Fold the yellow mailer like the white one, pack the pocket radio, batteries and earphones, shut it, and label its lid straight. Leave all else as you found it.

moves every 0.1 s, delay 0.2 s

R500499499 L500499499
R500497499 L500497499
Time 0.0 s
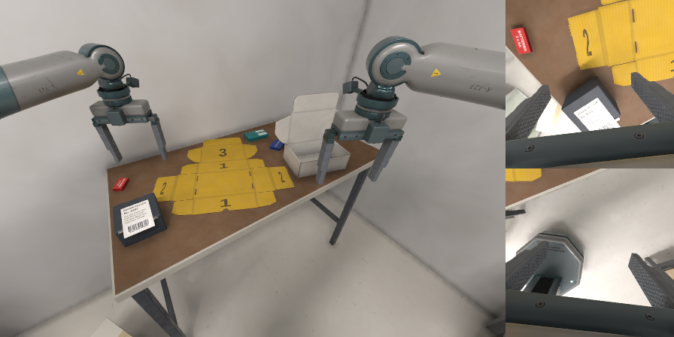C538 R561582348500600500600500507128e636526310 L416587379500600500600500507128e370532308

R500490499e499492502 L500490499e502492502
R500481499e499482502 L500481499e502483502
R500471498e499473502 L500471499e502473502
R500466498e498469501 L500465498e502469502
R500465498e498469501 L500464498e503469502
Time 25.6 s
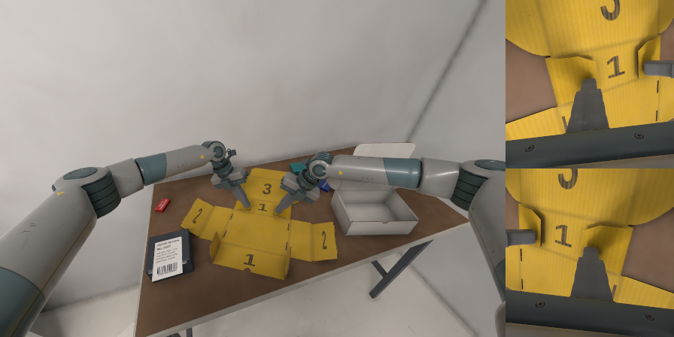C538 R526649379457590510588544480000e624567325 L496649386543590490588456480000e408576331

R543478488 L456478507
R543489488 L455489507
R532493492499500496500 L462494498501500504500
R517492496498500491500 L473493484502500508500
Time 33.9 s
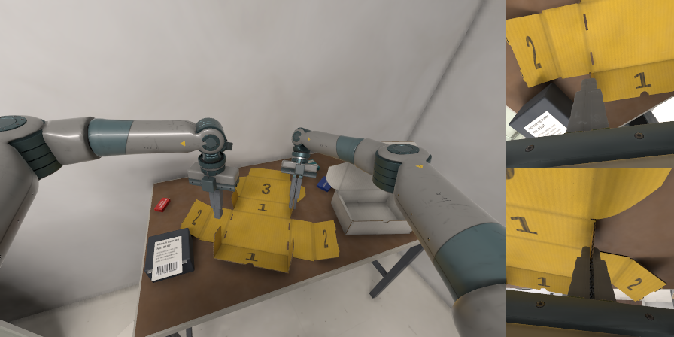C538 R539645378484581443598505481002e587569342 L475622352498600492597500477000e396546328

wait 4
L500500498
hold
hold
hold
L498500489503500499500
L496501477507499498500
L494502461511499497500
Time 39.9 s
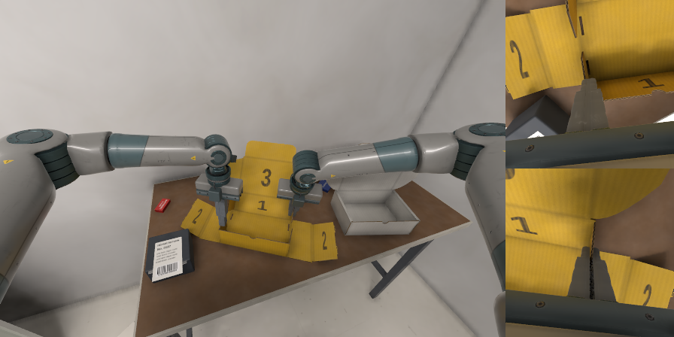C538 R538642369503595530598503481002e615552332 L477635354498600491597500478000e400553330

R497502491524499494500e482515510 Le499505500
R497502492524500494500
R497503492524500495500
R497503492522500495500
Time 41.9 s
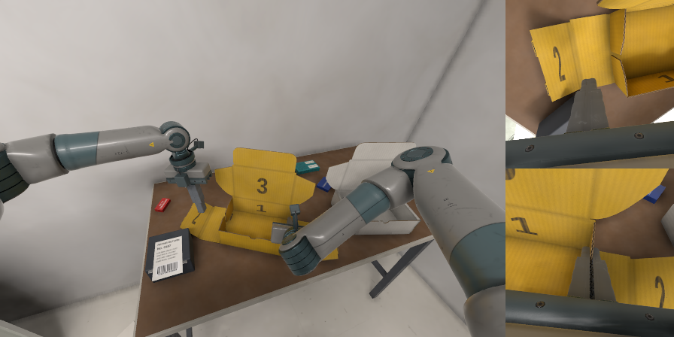C538 R536644364514560579599500483002e599569339 L452629366522597490595476479000e377556317

L450514526501499485500
L463522520501499488500e488521487
L482528511501500492500
L498529504
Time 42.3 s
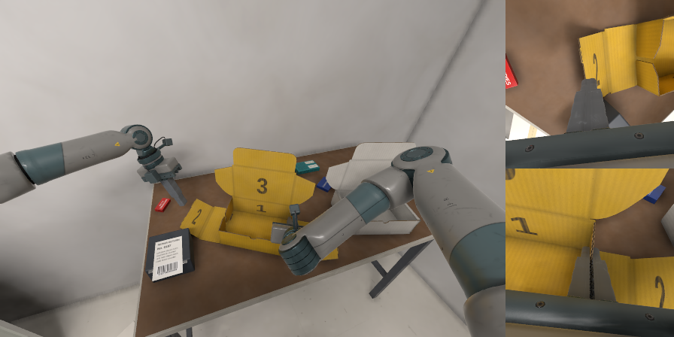C538 R536644364514560579599500483002e599569339 L437635375538592490590461480000e367563309

R501501499 L505521500
hold
hold
hold
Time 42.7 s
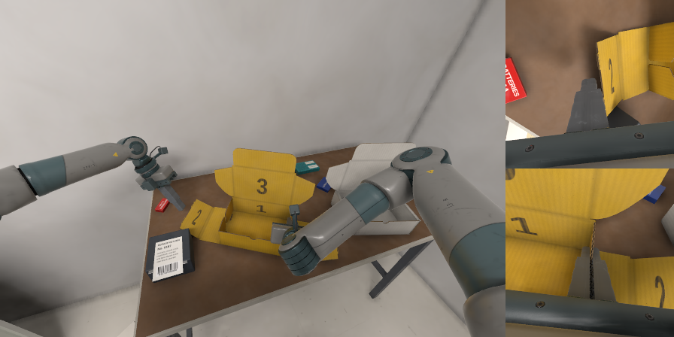C538 R536644364514560579599500483002e599569339 L437641375540591491589459479000e367568308

L501499498
hold
L503504497
L506513495500499500500
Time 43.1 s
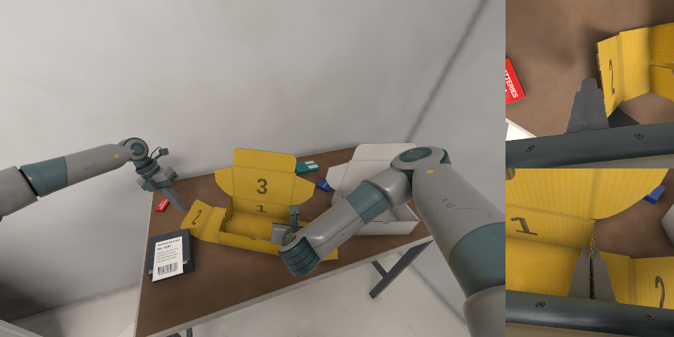C538 R536644364514560579599500483002e599569339 L437642375540591491589459479000e367568308

L510522493
L512526492
L513520492
L515508493
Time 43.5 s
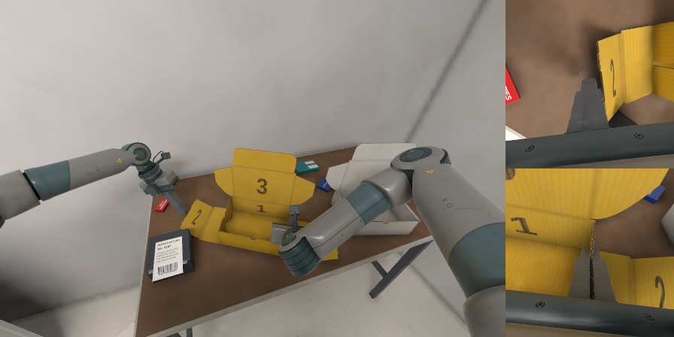C538 R536644364514560579599500483002e599569339 L440648373540591491589459480000e368571308

L516492495
L517480495
L520469495
L526461494e506480509
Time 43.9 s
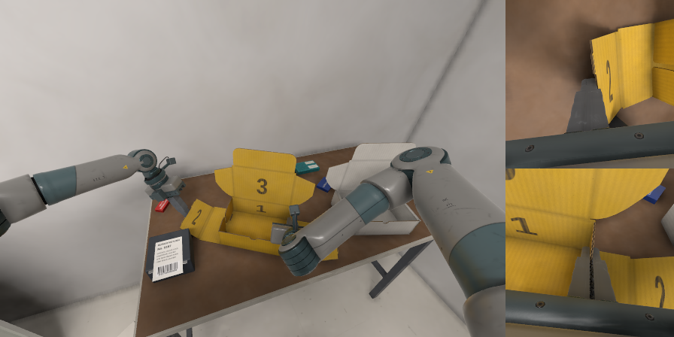C538 R536644364514560579599500483002e599569339 L444647372540591491589459480000e369571309

L530459493
L531462493
L532468492
L533472492
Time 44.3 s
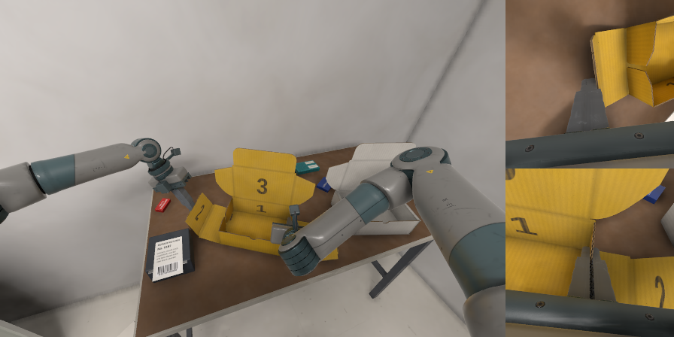C538 R536644364514560579598500483002e599569339 L452636370540591491589459480000e370565311

L536476492500500501500
L537481491501500504500
L533486492501500505500
L521492495501500504500
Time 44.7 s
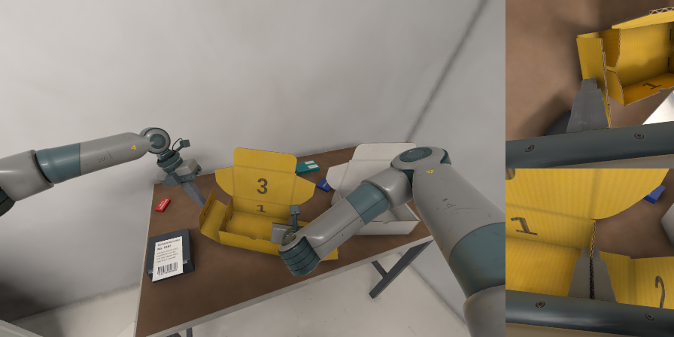C538 R536644364514560579598500483002e599569339 L463628368539592492590461480000e375561315

L510496497
hold
hold
hold
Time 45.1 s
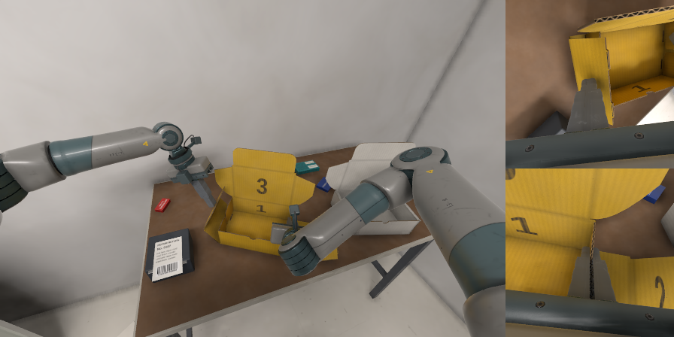C538 R536644363514560579599500483002e598569339 L468626366535593492591464480000e378558318

hold
hold
L502499499
hold
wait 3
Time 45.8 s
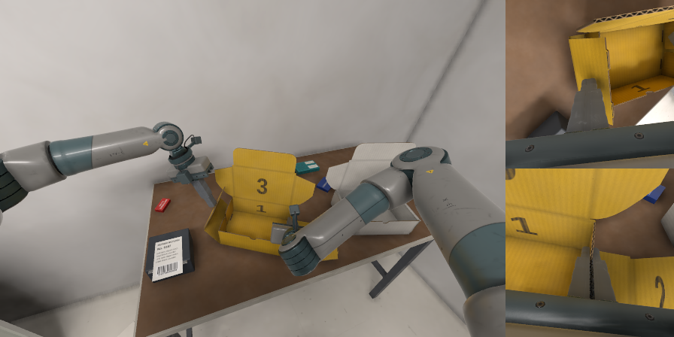C538 R536644363514560579599500483002e598569339 L468626366535593492591464480000e378558318

L502501500501500503540
L506502500501500506540
L518505497502500511540
L530508494503500515527e540485525
L536511491504500517500e550482529
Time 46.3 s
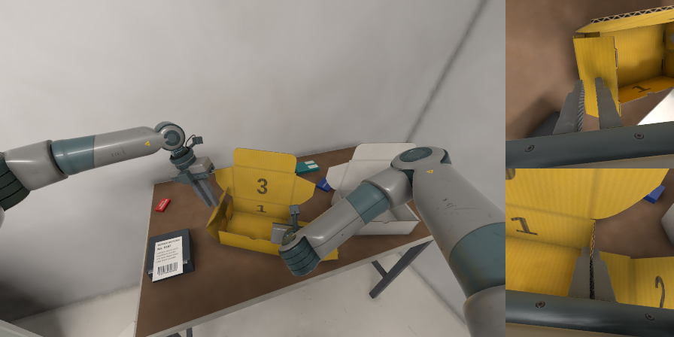C538 R536644364514560579598500483002e599569339 L469626367532594493592467480042e381557320

L534513492505500518500e553483528
L523514494504500518500e551487524
L512514496504500518500e544491519
L505516498503501513500
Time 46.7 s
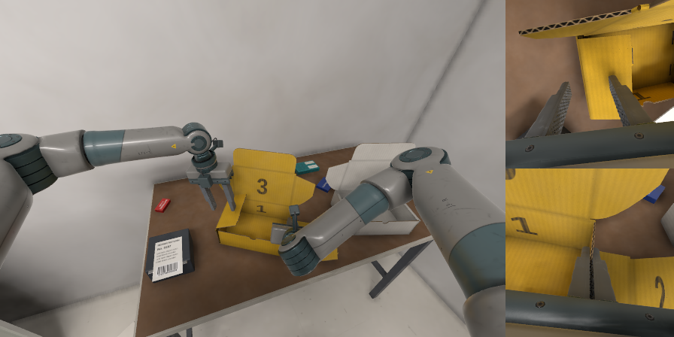C538 R536644363514560579599500483002e598569339 L479630364514599497597486479060e397551329

L502518499
L499519500506500501500
L498518501511500498500
L498515502517500496500
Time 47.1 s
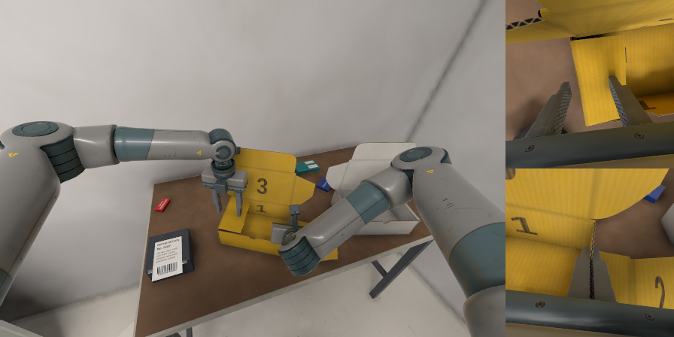C538 R536644363514560579599500483002e598569339 L482635364500600500598500478060e404551332

L498515502520500496500
L497514503521500495500
L497512504522500495500
L496510505522500495500
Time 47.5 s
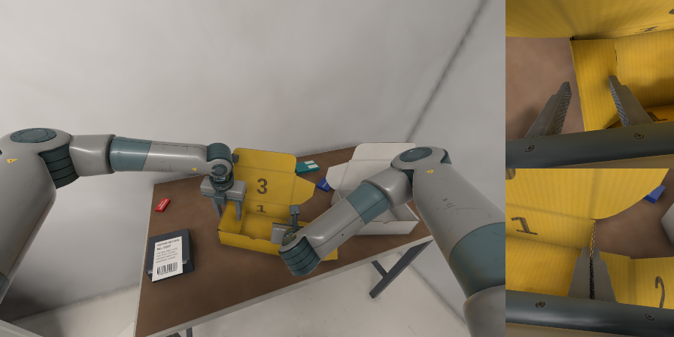C538 R536644364514560579599500483002e598569339 L481640365504598518598500478060e398554330

L496509505522500495500
L497508505521500496500
L498506505521500496500
L499504505520500496500
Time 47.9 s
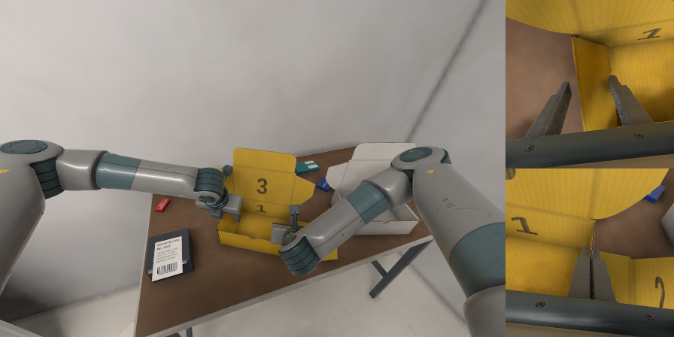C538 R536644364514560579599500483002e598569339 L480644367510589544598500478060e392560327

L500503505518500496500
L499502503512500497500
hold
hold
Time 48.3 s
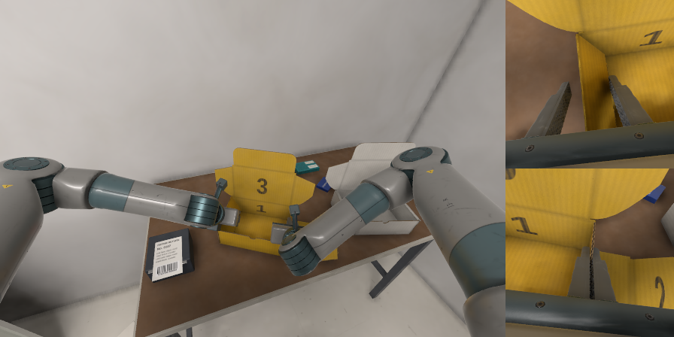C538 R536644364514560579599500483002e598569339 L480646369514578561598500478060e390568324

L500499500501500500500
R500501500
hold
hold
L500500499500500500460
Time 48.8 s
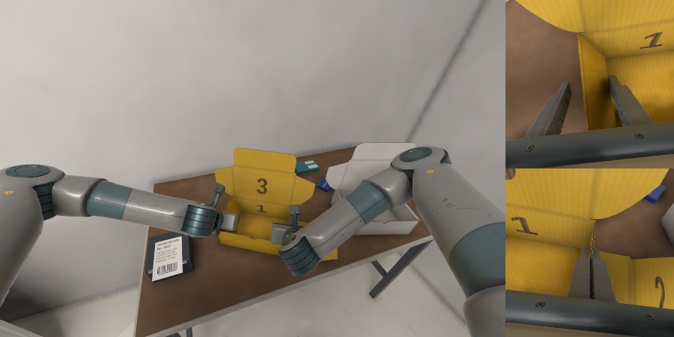C538 R536644364514560579599500483002e598569339 L480646369514577563598500478060e389569324

L500500499500500500460
L500500499500500500460
L497499500500500501480
hold
hold
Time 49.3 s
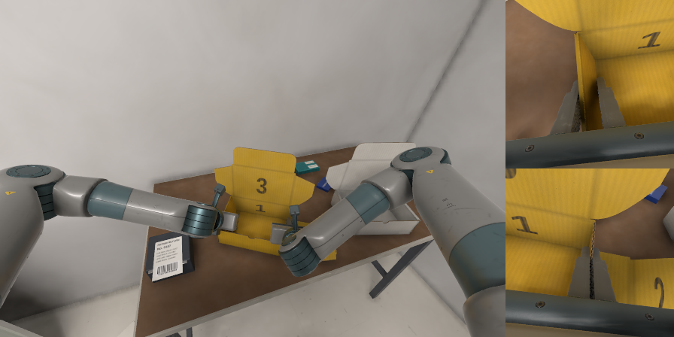C538 R536644363513560579599501483002e599569339 L480646369514577563598500478016e389569324

hold
L502499498500500500496
L502499498500500500504
hold
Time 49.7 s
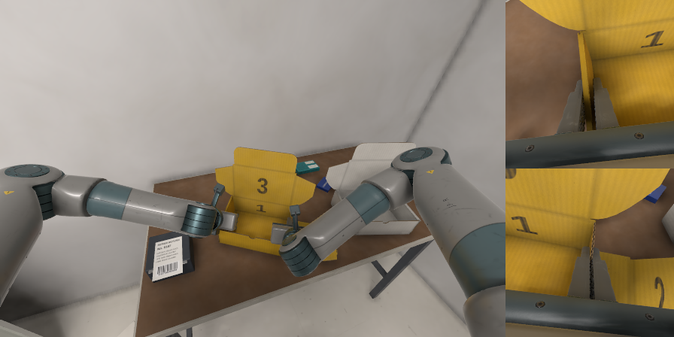C538 R536644363513560579599501483002e599569339 L479646369514577563598500478012e389569324

R500501501502504499500
R498501501502510499500e478507507
R497501501502513499500e471506509
hold
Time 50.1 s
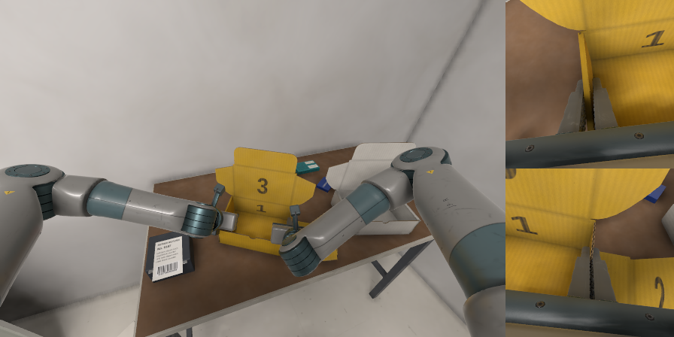C538 R536644363514560579598501481002e597570339 L479646369514577563598500478010e389569324

hold
hold
hold
hold
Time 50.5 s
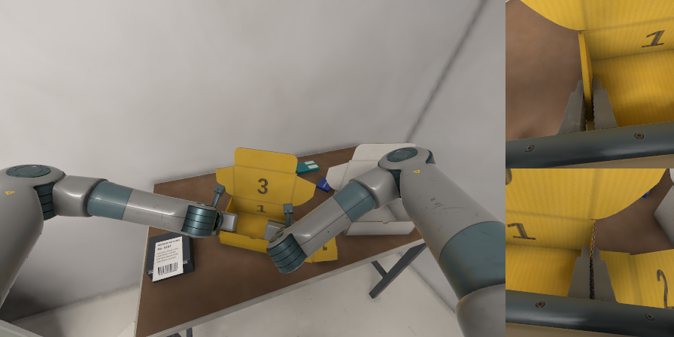C538 R535644364523560577596500471002e592571341 L480646369514577563598500478010e389570324

hold
hold
R500501500502500499512 L502498499500500499509
hold
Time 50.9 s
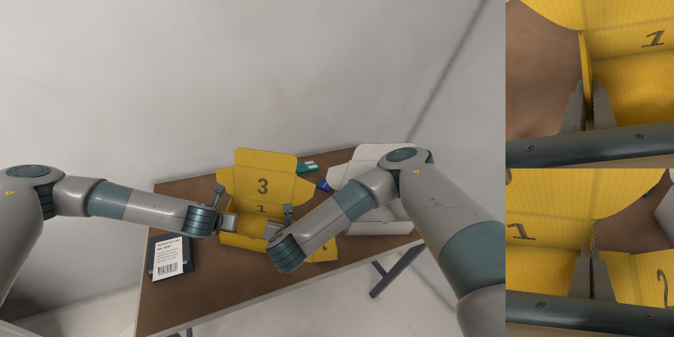C538 R535644364523560576596500471002e592571341 L479646369514577563598500478009e389569324

hold
L501499499
R501501499499499500500
R501500499495500501500e502484502
